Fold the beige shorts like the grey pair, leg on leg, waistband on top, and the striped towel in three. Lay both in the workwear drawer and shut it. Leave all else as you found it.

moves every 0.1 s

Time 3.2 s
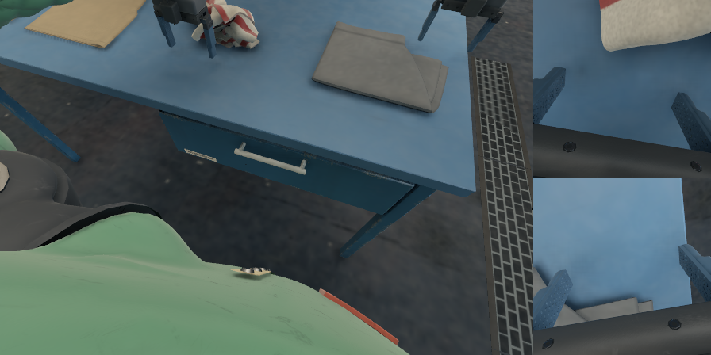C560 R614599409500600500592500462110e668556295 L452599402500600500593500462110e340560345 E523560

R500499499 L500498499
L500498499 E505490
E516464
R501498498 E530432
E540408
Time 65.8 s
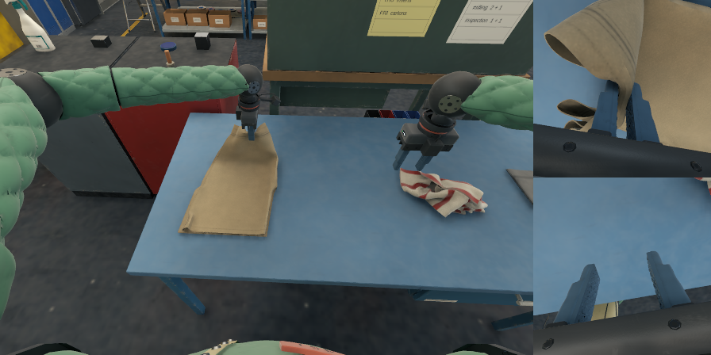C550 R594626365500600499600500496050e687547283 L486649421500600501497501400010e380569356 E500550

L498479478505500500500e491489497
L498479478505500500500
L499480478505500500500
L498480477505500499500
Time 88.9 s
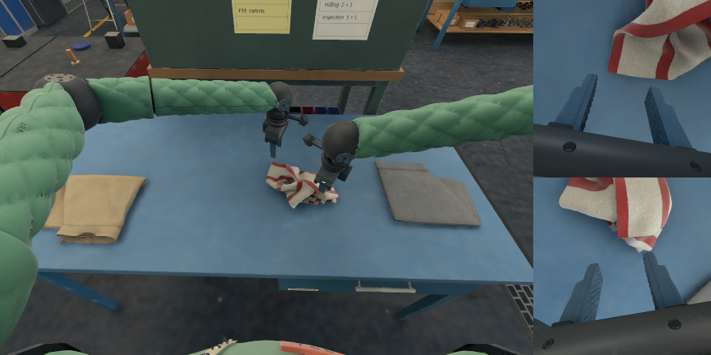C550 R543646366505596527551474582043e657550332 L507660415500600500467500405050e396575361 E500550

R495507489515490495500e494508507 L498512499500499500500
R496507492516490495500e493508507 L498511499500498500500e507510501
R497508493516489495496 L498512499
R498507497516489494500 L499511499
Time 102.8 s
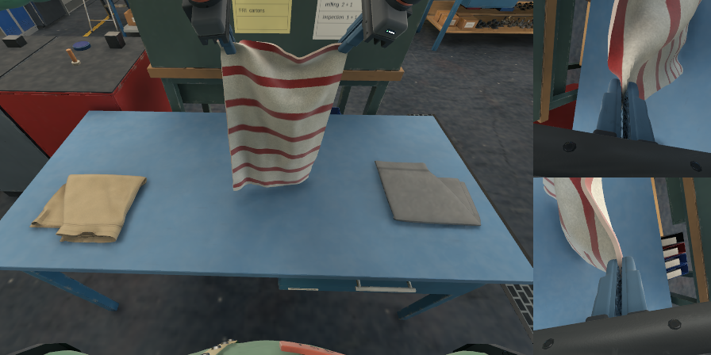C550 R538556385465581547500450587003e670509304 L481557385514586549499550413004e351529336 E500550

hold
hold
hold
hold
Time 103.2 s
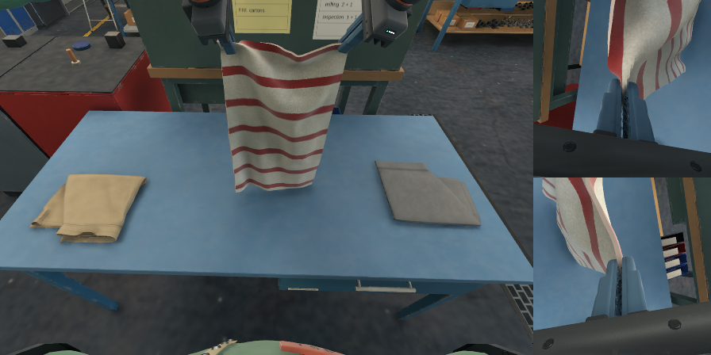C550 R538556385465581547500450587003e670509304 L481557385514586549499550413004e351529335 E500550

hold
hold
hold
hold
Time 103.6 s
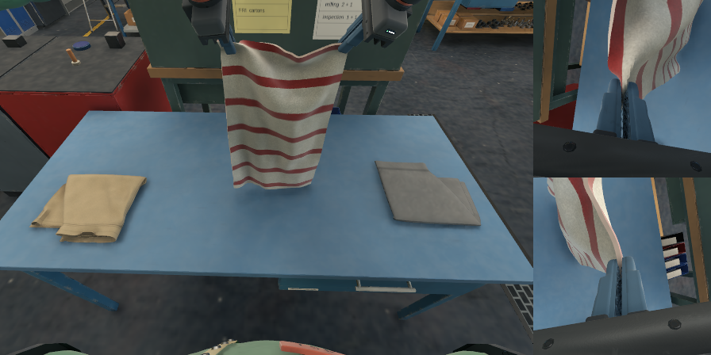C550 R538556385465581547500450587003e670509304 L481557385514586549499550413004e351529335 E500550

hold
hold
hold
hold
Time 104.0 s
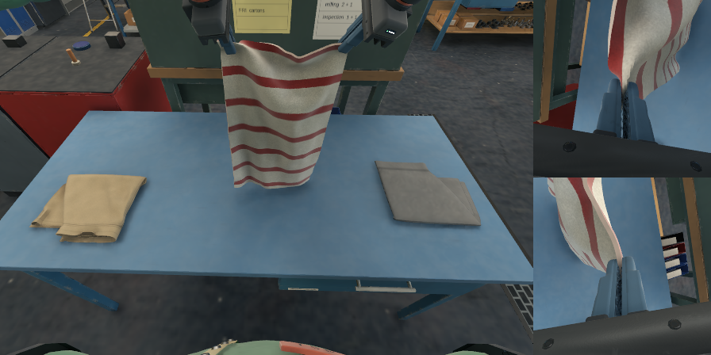C550 R538556385465581547500450587003e670509304 L481557385514586549499550413004e351529335 E500550

hold
hold
hold
hold
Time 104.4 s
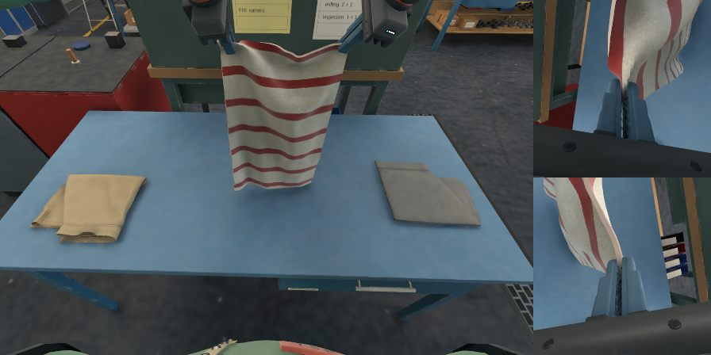C550 R538556385465581547500450587003e670509304 L481557385514586549499550413004e351529335 E500550

hold
hold
hold
hold
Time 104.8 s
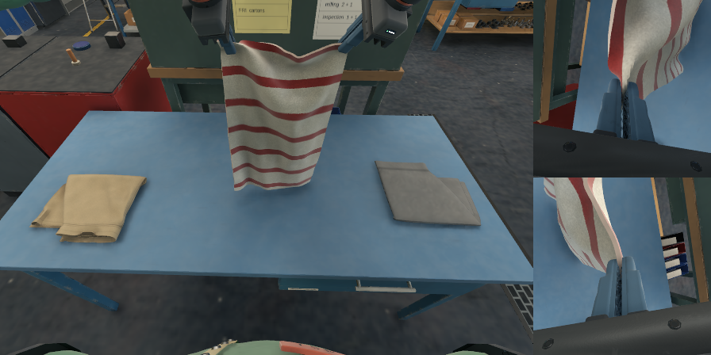C550 R538556385465581547500450587003e670509304 L481557385514586549499550413004e351529335 E500550

hold
hold
hold
hold
hold
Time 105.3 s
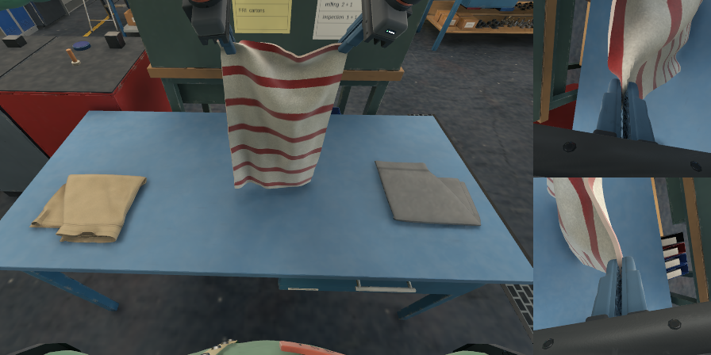C550 R538556385465581547500450587003e670509304 L481557385514586549499550413004e351529335 E500550

R499498495498500500500 L498498495499499500509
R500497490497500500500 L498499490498499500508
R501496486496500500500 L498499486497500500506
R501496483494500500500 L497499483495500500505e497499498
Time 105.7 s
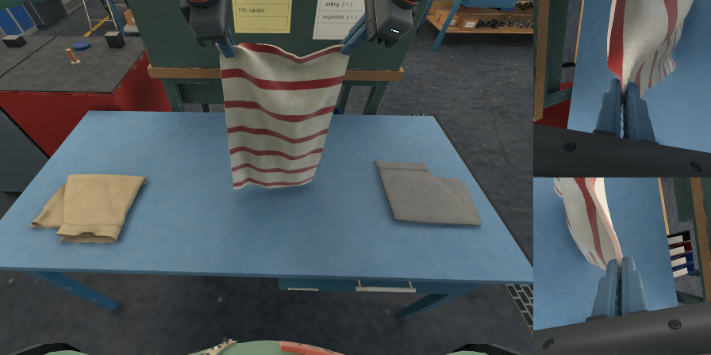C550 R538556381465583543500454589003e671509303 L481557381514588546500546411005e351529335 E500550

R501496480493500499500 L496499480493500500500
R501496478492500499500e500497499 L496500478492500500490
R501496476491500500500e500497498 L496501476491500500500
R501497474490500500500e501499498 L496501475491500499500
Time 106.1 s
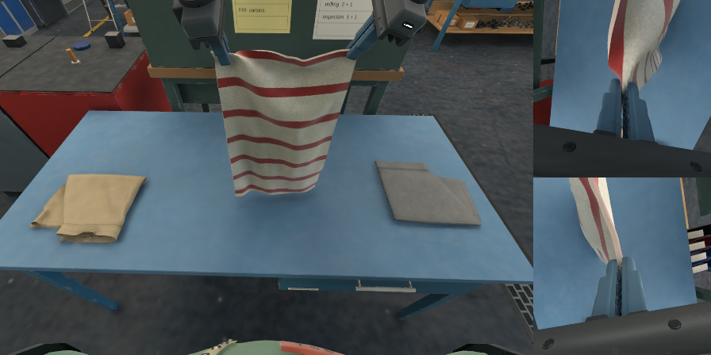C550 R539555372466588534500464593003e672508301 L480558373514592536500536407004e350528334 E500550

R501498473490500500500e501501499 L497501473491500500500
R501498473490500500500e501501499 L497501473490500500500
R501499474490500500500 L497501474490499500500
R501500474490499500500 L497501474490500500500
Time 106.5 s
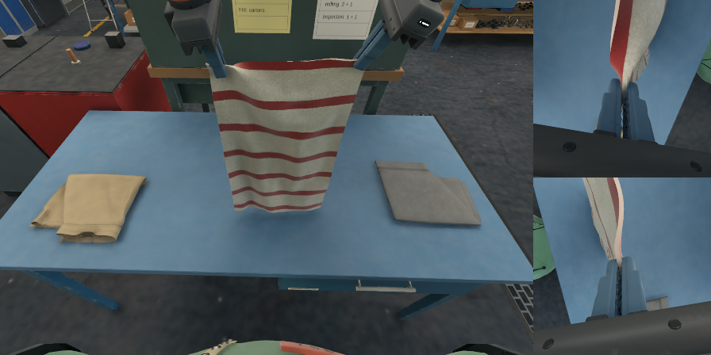C550 R540555362466592521500478598003e674508298 L479559362514596523500524403004e349528333 E500550

R501500475491499500500 L497501475490500500500
R501500475491500500500 L497501475490500500500
R500501475491500500500e500500500 L497501476491500500500
R499502477491500499500 L497501477492500500500
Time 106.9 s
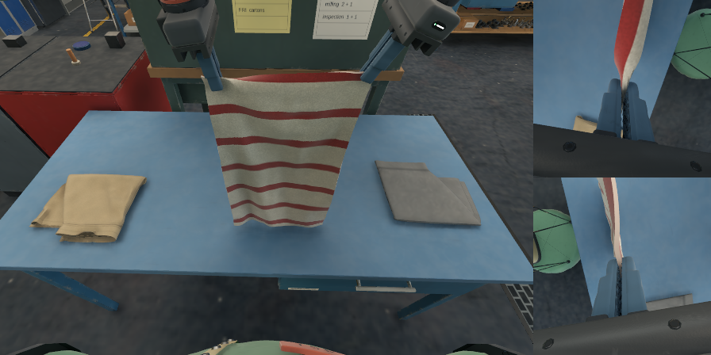C550 R541555352466593509500490600003e675510296 L478560352514598511500511401004e348528332 E500550

R499501480492500499500 L497501479492500500500
R499501483493500500500 L497501483493500500500
R500501486495500500500 L498500487494500500500
R500501489496500500500 L499500489496500500500e500501500
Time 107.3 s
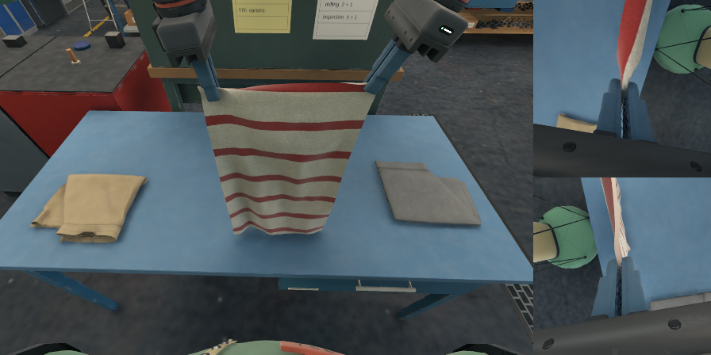C550 R541556346466594501500499600003e676510296 L478560346514599502500502400004e348529332 E500550

R499500493 L499499493498500500500
hold
R499498498
hold
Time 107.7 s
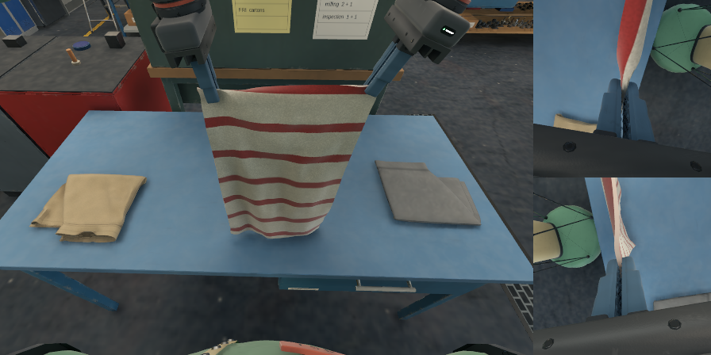C550 R541556345466594500500500600003e676510295 L478560345514599501500501400004e347528332 E500550

hold
L499499498
hold
L498500497
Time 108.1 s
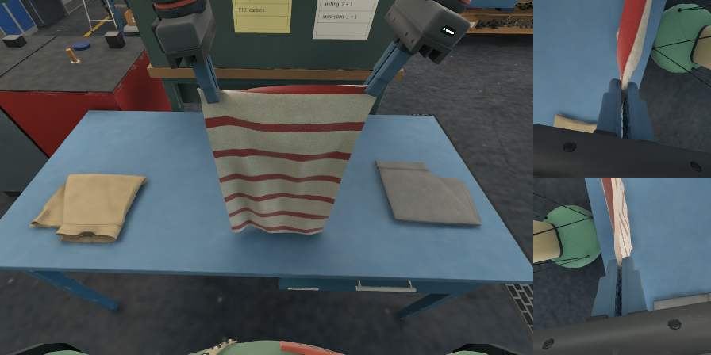C550 R541556345466594500500500600003e676510295 L478560345514599501500501400004e347528332 E500550

hold
hold
L499498499
hold
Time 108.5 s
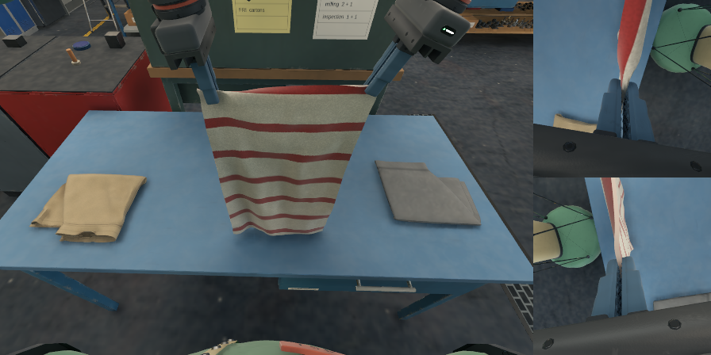C550 R541556345466594500500500600003e676510295 L478561345514599501500501400004e347529332 E500550

hold
hold
hold
hold
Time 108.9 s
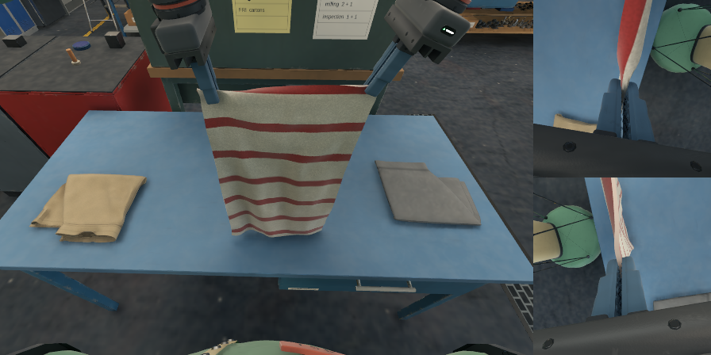C550 R541556345466594500500500600003e676510295 L478561345514599501500501400004e347529332 E500550

hold
hold
hold
hold
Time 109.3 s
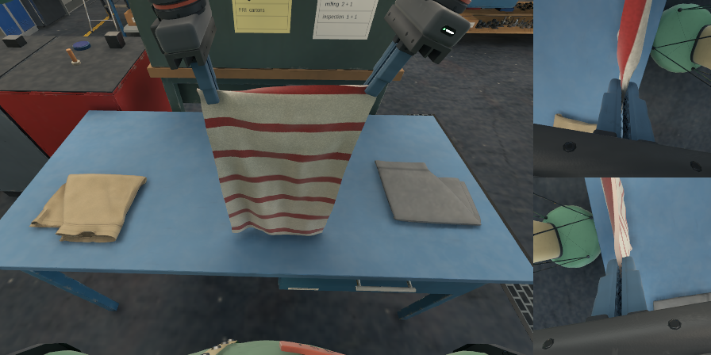C550 R541556345466594500500500600003e676510295 L478561345514599501500501400004e347529332 E500550

hold
hold
hold
hold
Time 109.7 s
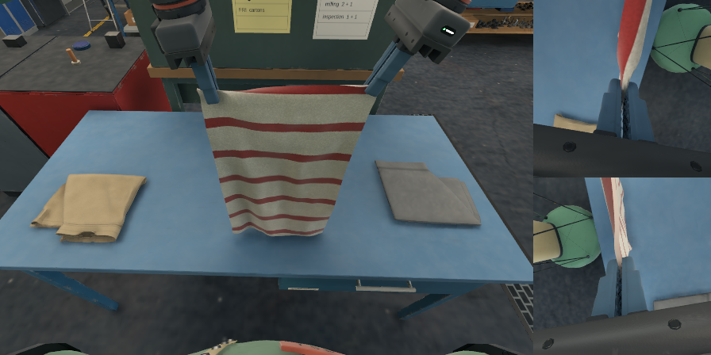C550 R541556345466594500500500600003e676510295 L478561345514599501500501400004e347529332 E500550

hold
hold
hold
hold
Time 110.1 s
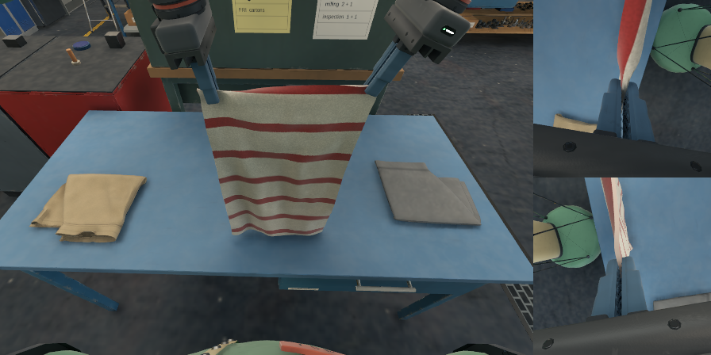C550 R541556345466594500500500600003e676510295 L478561345514599501500501400004e347529332 E500550

hold
hold
hold
hold
